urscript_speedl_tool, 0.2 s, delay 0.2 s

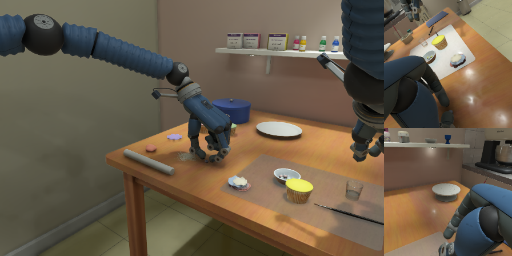R 426 263 595, 6 85 52, 98 -15 13, 2, tips 26 55 198, 29 95 200, 11 70 119, -18 65 106. L 58 408 853, 0 100 0, -85 0 53, 3, tips 30 -54 176, 32 -97 178, 11 -70 120, -18 -65 106. Camera 421, 0 33 94, 100 -1 0

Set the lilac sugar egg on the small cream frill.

speedl(in_tool([0.000, 0.002, 0.002, 0.00, 0.00, 0.00]), a=5) # right
rq_move(251) # right
set_thumb([0.000, 0.000, 0.000]) # right
set_index([0.000, 0.000, 0.000]) # right
set_middle([0.000, 0.000, 0.000]) # right
set_ring([0.000, 0.000, 0.000]) # right
speedl(in_tool([-0.001, -0.001, 0.002, -0.01, -0.01, 0.00]), a=5) # left
rq_move(250) # left
set_thumb([0.000, 0.000, 0.000]) # left
set_index([0.000, 0.000, 0.000]) # left
set_middle([0.000, 0.000, 0.000]) # left
set_ring([0.000, 0.000, 0.000]) # left
